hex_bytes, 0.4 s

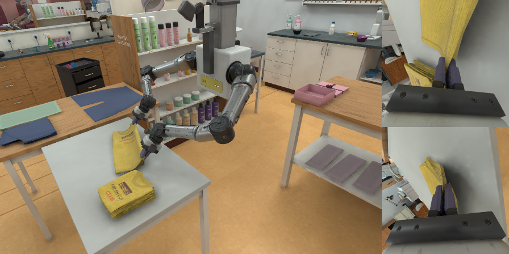R -412 763 1385, -63 75 -21, 71 66 24, 4. L -291 764 1023, -63 75 -21, 71 66 24, 6. Base. Camera 831, -3 51 86, 100 5 0

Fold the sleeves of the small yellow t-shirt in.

7FD67D7967787FA7FFFD37FE6757957777F380FEC9800800800
